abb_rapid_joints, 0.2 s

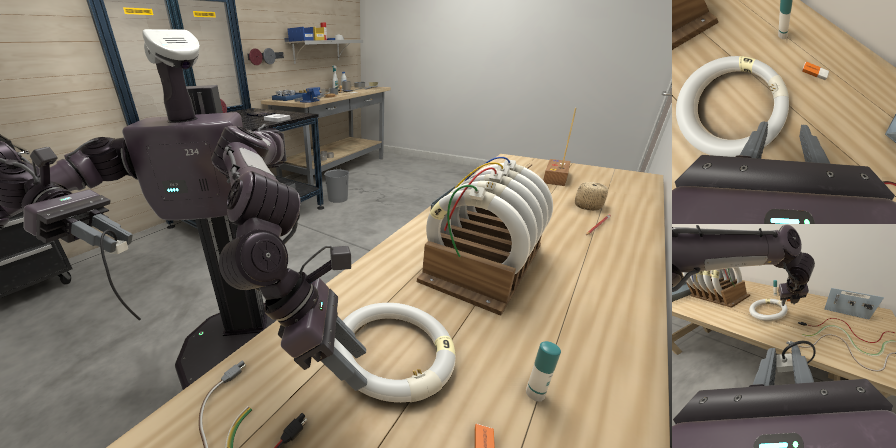R joints 73 45 -49 111 -55 3 -101, 536 13 204, 37 84 -40, 93 -35 13, 21. L joints 105 -7 122 30 49 59 124, 726 387 76, 13 58 -81, 99 -14 5, 46. Torso joints 578. Camera 1056 348 467, -89 6 -45, 9 100 -5
T_ROB_R: MoveAbsJ [72.7,45.1,-48.8,111.2,-54.8,2.9,-101.2], vmax, fine, tool0;
T_ROB_R: g_MoveTo 21.4;
T_ROB_L: MoveAbsJ [104.7,-6.9,122.2,30.3,49.1,59.3,123.7], vmax, fine, tool0;
T_ROB_L: g_MoveTo 45.5;
Set_torso [578.1];

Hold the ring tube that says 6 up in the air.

T_ROB_R: MoveAbsJ [72.7,45.0,-48.9,111.1,-54.7,3.0,-101.2], vmax, fine, tool0;
T_ROB_R: g_MoveTo 0.2;
T_ROB_L: MoveAbsJ [100.5,-12.2,110.2,34.3,48.6,53.5,122.0], vmax, fine, tool0;
